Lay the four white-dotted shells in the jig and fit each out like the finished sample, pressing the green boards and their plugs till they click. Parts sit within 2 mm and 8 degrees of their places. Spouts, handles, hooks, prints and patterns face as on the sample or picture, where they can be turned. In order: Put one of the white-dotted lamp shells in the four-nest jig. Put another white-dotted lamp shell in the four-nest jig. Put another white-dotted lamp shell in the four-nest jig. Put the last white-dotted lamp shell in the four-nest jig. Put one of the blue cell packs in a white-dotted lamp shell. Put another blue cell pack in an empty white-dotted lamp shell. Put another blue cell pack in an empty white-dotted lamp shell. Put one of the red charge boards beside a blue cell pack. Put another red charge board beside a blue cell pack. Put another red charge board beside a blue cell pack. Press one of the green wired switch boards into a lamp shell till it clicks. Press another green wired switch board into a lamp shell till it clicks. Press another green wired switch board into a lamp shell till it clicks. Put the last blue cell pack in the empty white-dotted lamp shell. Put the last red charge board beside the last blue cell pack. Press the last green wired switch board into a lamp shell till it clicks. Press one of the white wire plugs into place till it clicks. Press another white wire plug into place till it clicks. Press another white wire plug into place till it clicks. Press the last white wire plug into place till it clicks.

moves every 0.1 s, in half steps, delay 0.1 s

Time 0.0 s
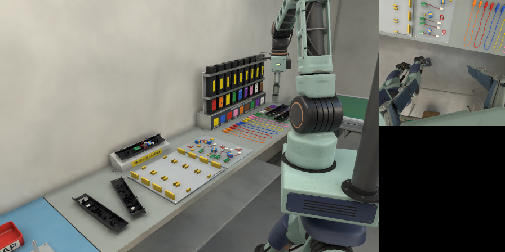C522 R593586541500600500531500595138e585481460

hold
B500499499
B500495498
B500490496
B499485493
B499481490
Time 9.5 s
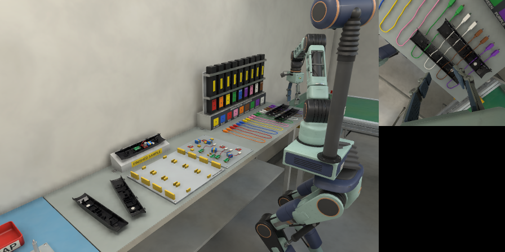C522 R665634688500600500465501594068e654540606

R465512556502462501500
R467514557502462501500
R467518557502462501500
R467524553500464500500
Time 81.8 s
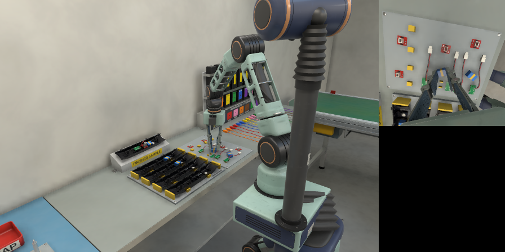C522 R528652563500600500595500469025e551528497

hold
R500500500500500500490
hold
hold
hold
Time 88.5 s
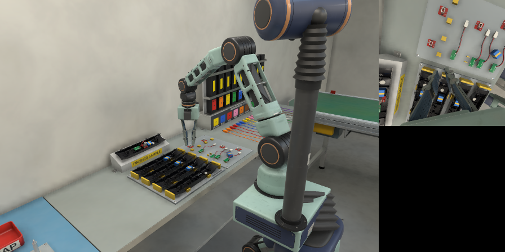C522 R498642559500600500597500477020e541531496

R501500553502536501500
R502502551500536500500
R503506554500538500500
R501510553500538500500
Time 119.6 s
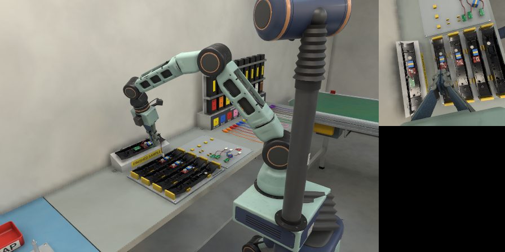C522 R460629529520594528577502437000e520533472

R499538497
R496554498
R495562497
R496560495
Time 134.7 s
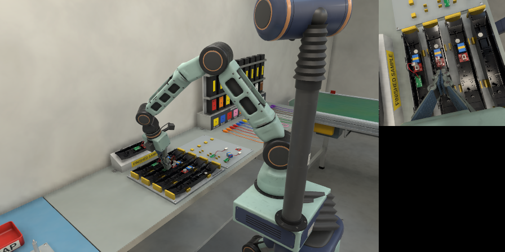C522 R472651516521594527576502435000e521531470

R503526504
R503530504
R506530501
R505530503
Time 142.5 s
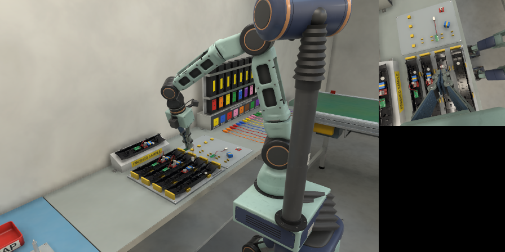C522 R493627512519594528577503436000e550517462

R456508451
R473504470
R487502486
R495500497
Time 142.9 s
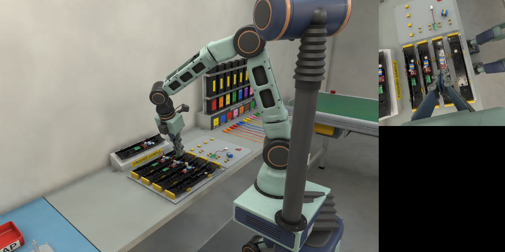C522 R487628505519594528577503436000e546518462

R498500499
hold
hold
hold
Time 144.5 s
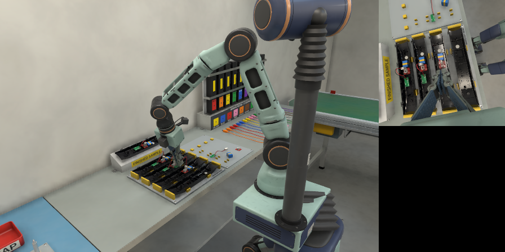C522 R486644504519594529578504438000e537522464

R497532496
R499516497
hold
hold
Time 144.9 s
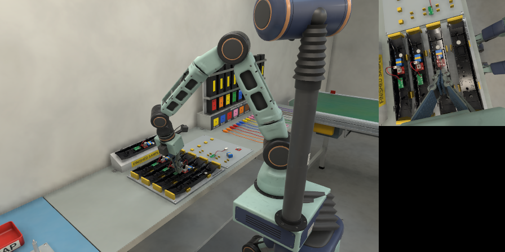C522 R485648504518594530578504438000e534523464

hold
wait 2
R498504499
R498508499498502499500
R500510500
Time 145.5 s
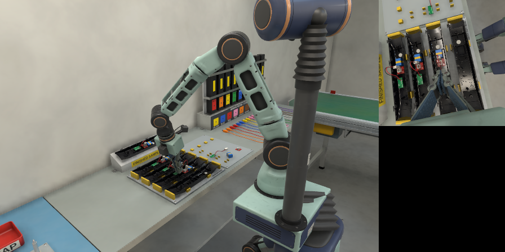C522 R485649503519594529578504437000e534523464

R503510504
R504508502
R500508500
hold
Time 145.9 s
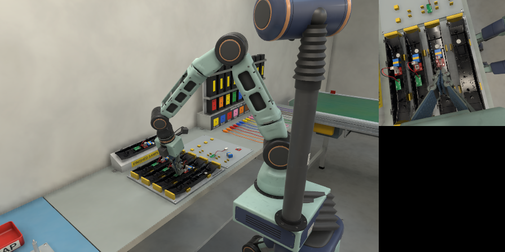C522 R485651504519594529578504437000e532524465

hold
hold
hold
R499508502
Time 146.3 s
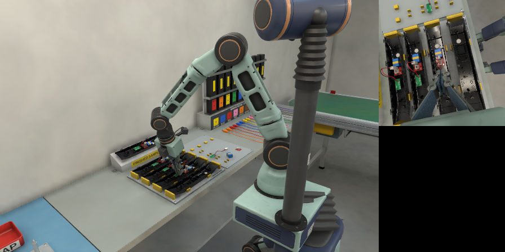C522 R485651504519594529578504437000e532524465

R501516503
R501520503
R503526504
R503528504
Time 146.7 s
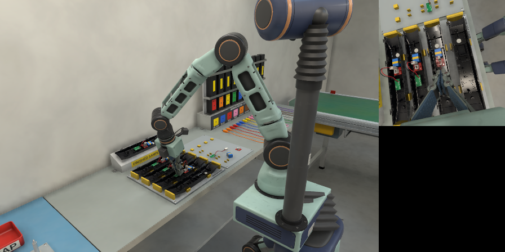C522 R485652504518594529578504437000e532524465

R502530505
hold
R503528504
R501518503
R499510502
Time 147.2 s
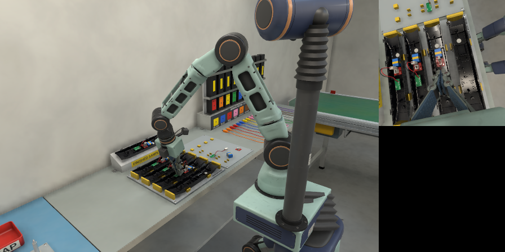C522 R485651504518594529578504437000e532524465

R500504500
R500500500
hold
hold
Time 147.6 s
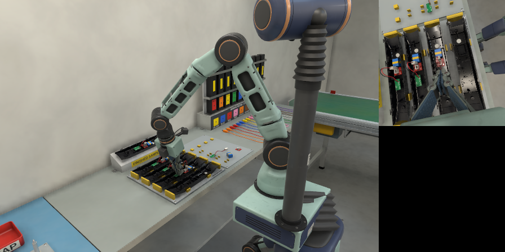C522 R485651504519594529578504437000e532524465

R498500499
R498498499500500500510
R500498500500500500509
hold
hold
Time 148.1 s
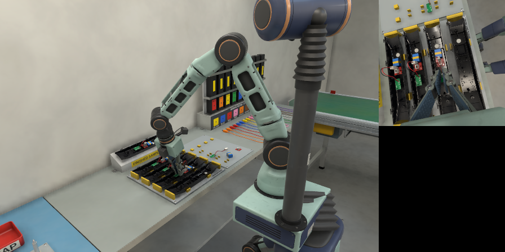C522 R485651504519594529578504437011e533524465

hold
hold
R496486495500500500503
R493470492
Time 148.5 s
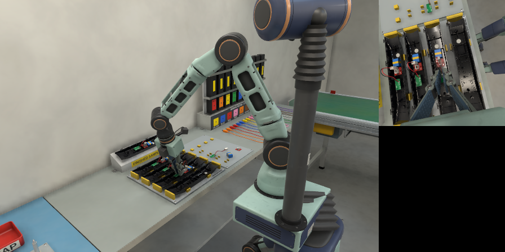C522 R485650503519594529578503437010e533524464

R492450489
R498438492
R524446515495508504500
R557464542494514508529
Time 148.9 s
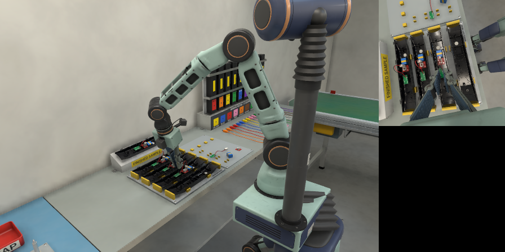C522 R486638503518594527576504436011e541520463

R580484559491520509500
R587494562491522509500
R588500565490522510500
R588500565492522511500
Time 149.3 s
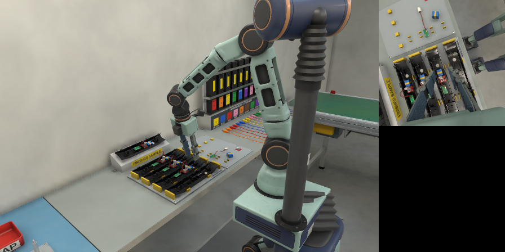C522 R504636517514597518565504424040e554517464

R588500565493522510500
R588500565493522510500
R587502567490522510500
R589500568490522510500
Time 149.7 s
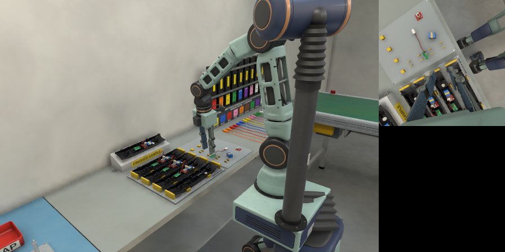C522 R523636531508599509551504414040e560516466

R586502564493520510500
R587506562494520508500
R576518557494520508500
R560532548494516506500
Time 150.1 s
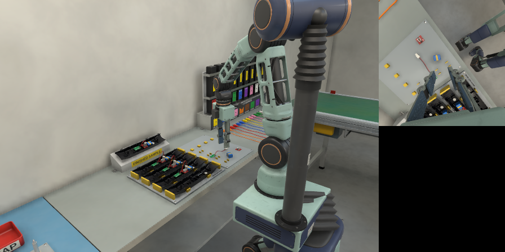C522 R541638544501600502537501407040e560517474

R535544528498508504500
R513544509
R500530500
R498516499
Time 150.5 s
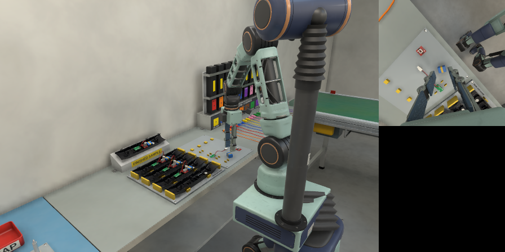C522 R546646548500600500534501406040e557520481

R498506499500500500500
hold
hold
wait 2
R500514500500502500500
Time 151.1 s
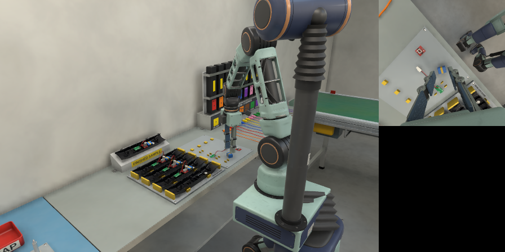C522 R546647548500600500534500406040e556520481

R500526500
R500528500
R500520500
hold
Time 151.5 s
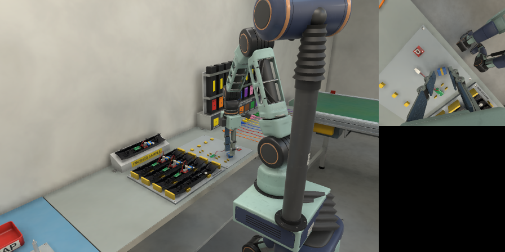C522 R546652548500600500533500406040e555521485

hold
R500500500
hold
R500500500498500499479
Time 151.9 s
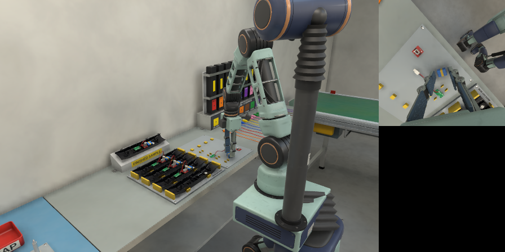C522 R546652548500600500533500406040e554521485

hold
R500500500500500500500
hold
hold
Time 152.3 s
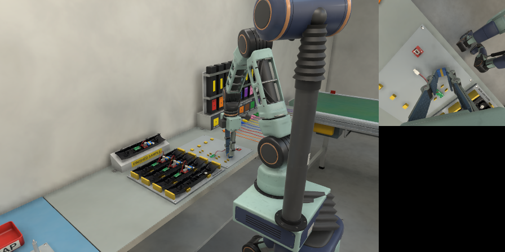C522 R546652548500600500533500406025e554522485

hold
hold
R500500500500500500490
hold
hold
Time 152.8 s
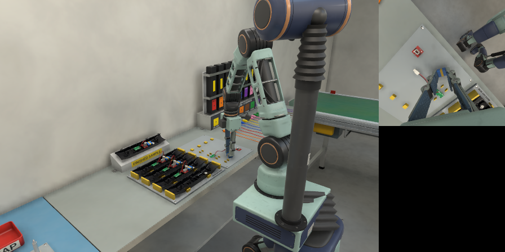C522 R546652548500600500533500406025e554522485

hold
hold
R500482500
R499460497500498500500
R493444492500490500500
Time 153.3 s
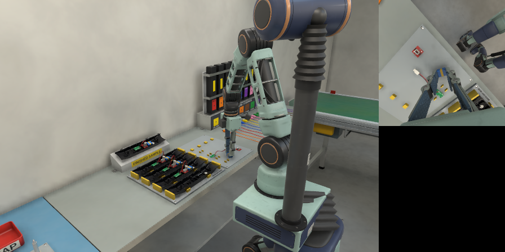C522 R546650548500600500533500406025e556520482

R486442484500478500500
R481456476500468500500
R478478473500464500500
R475490471498460499500
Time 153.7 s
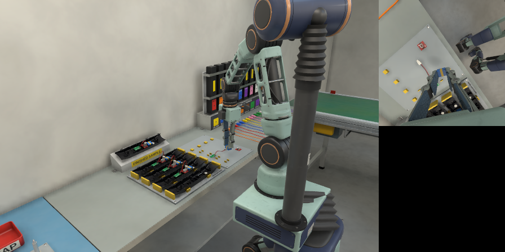C522 R543639544500600501550501413025e560517474

R475494471498460499500
R477496472500460500500
R477498472499462502500
R477500472499462502500
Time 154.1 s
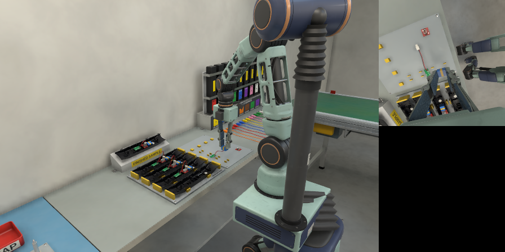C522 R537638538500600500573500432025e562516470

R477500472500462500500
R477500472500462500500
R475500471500460500500
R475500471500460500500
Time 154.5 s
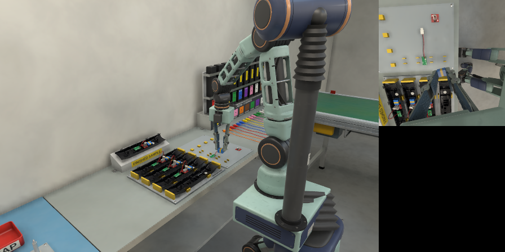C522 R532638531500600500590500456025e563516467

R476500469499460502500
R477500472497462501500
R477500472500462500500
R477500472500462500500
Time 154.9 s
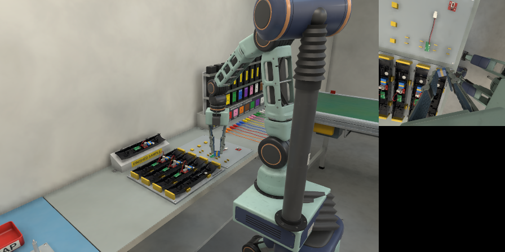C522 R527638525500600500599500484025e564515465

R477500472500460500500
R477500472500460500500
R477500472500462500500
R477500472499462502500
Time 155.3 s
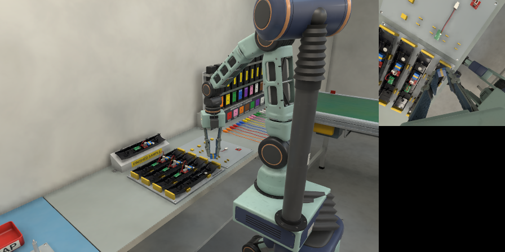C522 R522638519500600500599500514025e565515463

R475500471499462502500
R477500472500462500500
R478502470500460500500
R478504470500460500500
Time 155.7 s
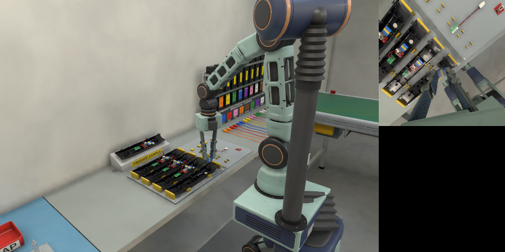C522 R516638512500600500590500543025e565515461

R477506472500462500500
R475510471499462502500
R477516472499464502500
R485528481500474500500
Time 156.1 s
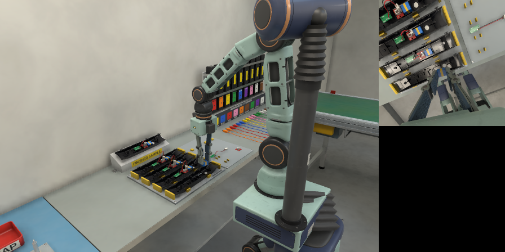C522 R511640506499600500574500567025e563515461

R491538491500486500500
R496530498
R500514500
hold
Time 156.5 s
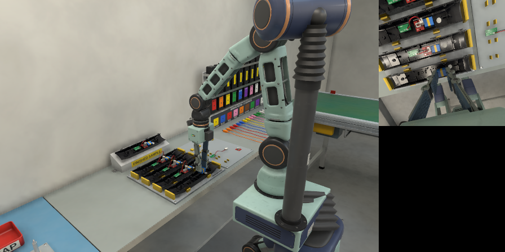C522 R510646504499600500568500574025e559516464

R500502500
hold
hold
hold
R502510501
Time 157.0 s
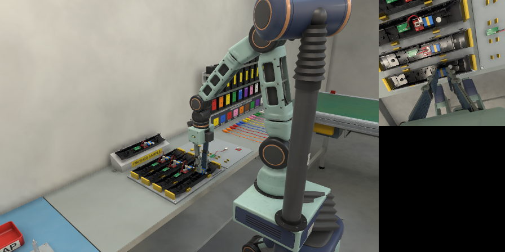C522 R510647504499600500568500574025e559516464

R502520501
R500522500
R500514500
R500506500
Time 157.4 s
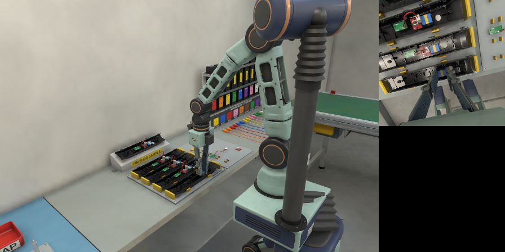C522 R510651504499600500568500573025e557516466

R500502500
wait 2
R500500500500500500510
R500500500500500500504
hold
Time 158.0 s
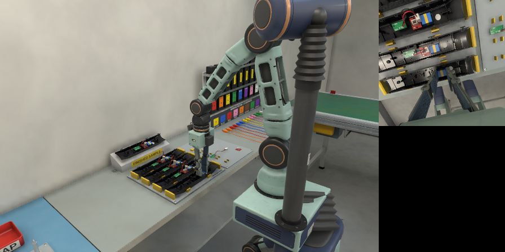C522 R510651504499600500568500574029e557516466

hold
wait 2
R500480500
R503462504500502500500
R516458520500514500500
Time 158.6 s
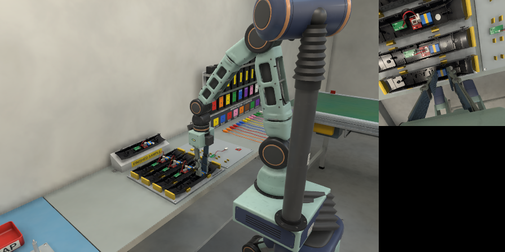C522 R510648504499600500568500573029e559516464

R531468539500528500500
R539480550498536499500
R541490551498538499491
R542498552501538498500
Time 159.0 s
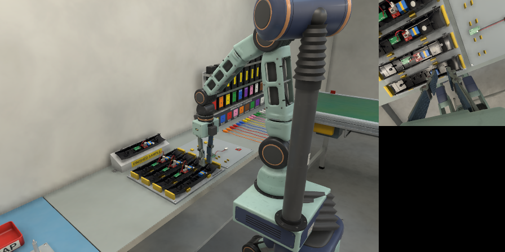C522 R516642512499600500582501558029e563515464

R542500552503538499500
R541500551500538500500
R541500551500538500500
R541500551501538498500
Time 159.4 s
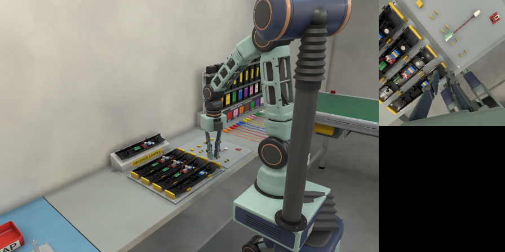C522 R526642524499600500595501532020e562516467

R541500551501538498500
R541500551501538498500
R542500552500538500500
R542500552502538501500
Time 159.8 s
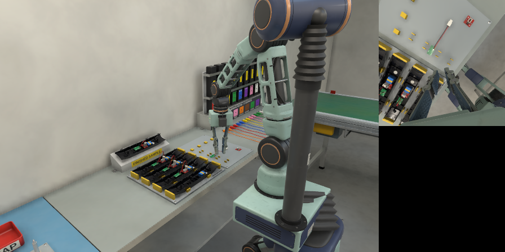C522 R534642535500600500600500503020e560517472

R542500552501538498500
R540500553501538498500
R540500553500538500500
R541500551500538500500
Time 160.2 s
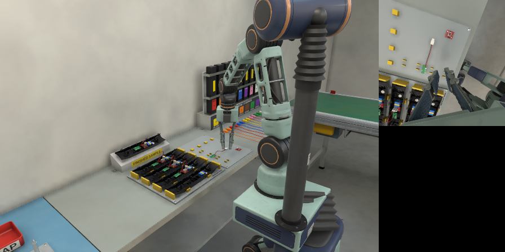C522 R544642546500600500597500475020e559519479

R542500552501536498500
R541502551501536498500
R542504549503538499500
R542510552502538501500
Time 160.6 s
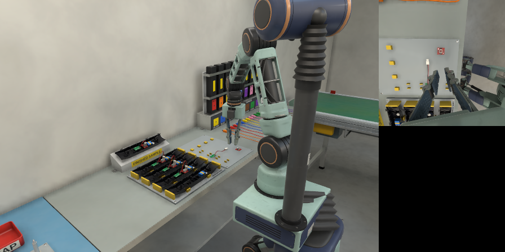C522 R553642558500600500586500449020e557522487

R540516549500536500500
R525530534501524498500
R510538515503512499500
R503528504
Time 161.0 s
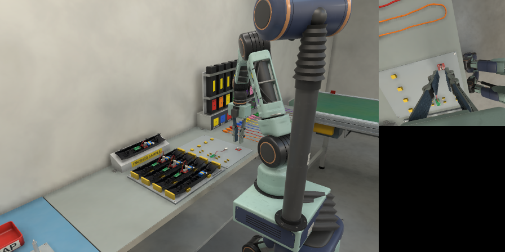C522 R559647566500600500573500431020e555526495

R502514501
R500506500
hold
hold
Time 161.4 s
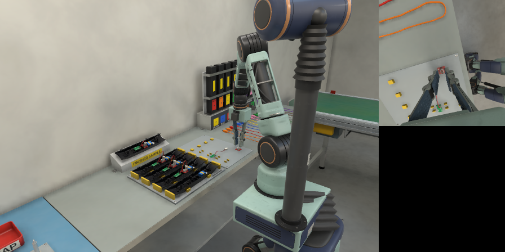C522 R560650567500600501572500430020e555527496

hold
hold
R500510500
R500520500499500502500
R500522500
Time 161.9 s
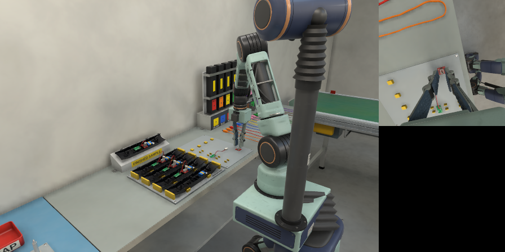C522 R560652567500600501572500431020e554527497

R500518500
hold
hold
R500500500
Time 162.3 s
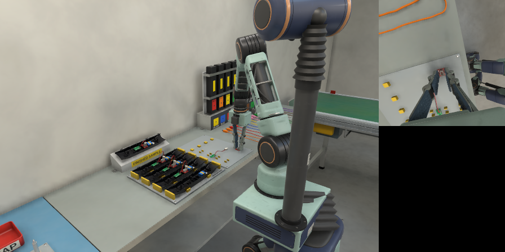C522 R560655567500600501572501431020e554528499

hold
R500500500500500500480
hold
hold
hold
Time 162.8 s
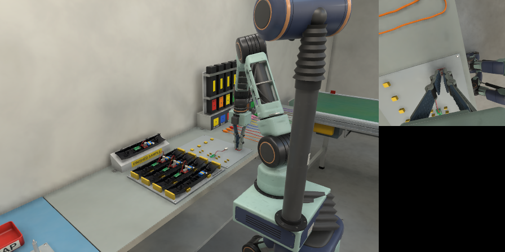C522 R560655567500600500572501431009e554528499

hold
hold
hold
hold
R500482500
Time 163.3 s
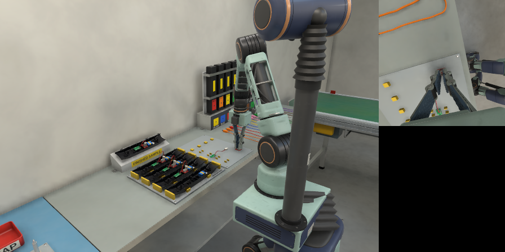C522 R560655567500600501572501431008e554528499

R498460499
R489438487
R477432472
R460448447
